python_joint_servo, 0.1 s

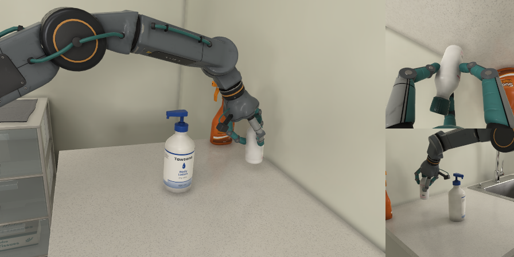R joints 82 55 48 -20 52 -92, 150 -788 114, 0 -55 -84, 100 -1 0, 43, tips 0 -30 146, 25 14 146, -25 15 145. Torso joints 509. Camera -446 -349 407, 86 -36 -37, -36 -93 8
arm.servo_j([1.432, 0.960, 0.831, -0.350, 0.905, -1.607])
arm.gripper.move(0.043)
arm.move_thumb(0.000, -0.030, 0.146)
arm.move_index(0.025, 0.014, 0.146)
arm.move_middle(-0.025, 0.015, 0.145)
torso.move(0.509)

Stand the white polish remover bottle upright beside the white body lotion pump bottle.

arm.servo_j([1.486, 0.860, 1.021, -0.319, 0.837, -1.611])
arm.gripper.move(0.028)
arm.move_thumb(0.000, -0.009, 0.138)
arm.move_index(0.001, 0.001, 0.133)
arm.move_middle(-0.002, -0.001, 0.133)
